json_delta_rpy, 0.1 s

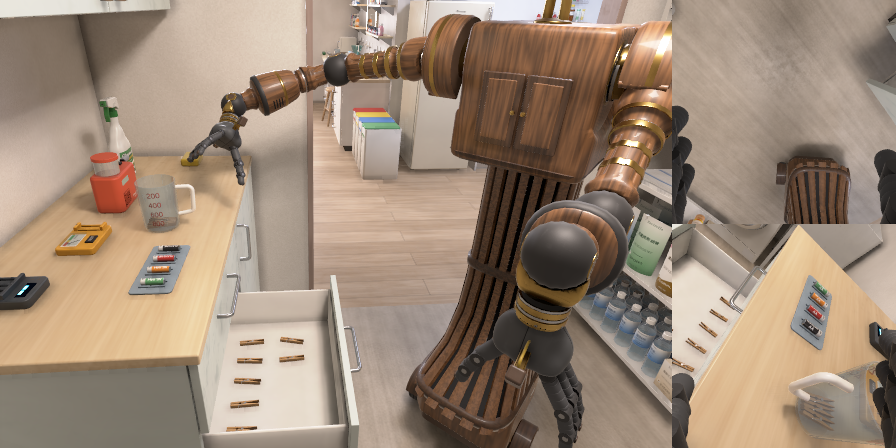R 520 -651 516, 67 51 -54, 72 -28 63, 126, tips 0 -75 145, 23 74 147, 0 74 147, -23 74 147. L 699 237 443, 0 0 -100, 0 -100 0, 126, tips 0 76 145, 23 -74 147, 0 -74 147, -23 -74 147. Camera 1179 304 922, -69 -56 -46, -64 77 2

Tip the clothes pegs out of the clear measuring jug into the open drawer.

{"right": {"position": {"x": 3.2, "y": -12.9, "z": -5.5}, "rotation": {"roll": 4.6, "pitch": -0.9, "yaw": -6.0}}}
